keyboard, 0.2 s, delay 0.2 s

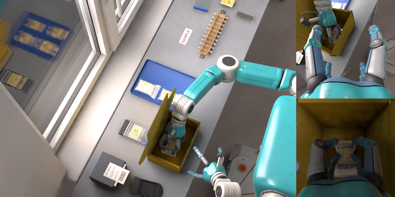R 41 1765 550, -25 79 -56, -41 44 80, 50, tips 0 -32 123, 31 0 123, 0 32 124, -31 0 123. L 172 1649 452, -27 67 69, 81 -23 54, 126, tips 0 73 123, 73 0 123, 0 -73 123, -73 0 123. Base. Camera 1808, -3 92 40, 100 3 0

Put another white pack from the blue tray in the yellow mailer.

R> a1 r1 s2 z12 thumb 0 -3 0 index 3 0 0 middle 0 4 -1 ring -4 0 -1
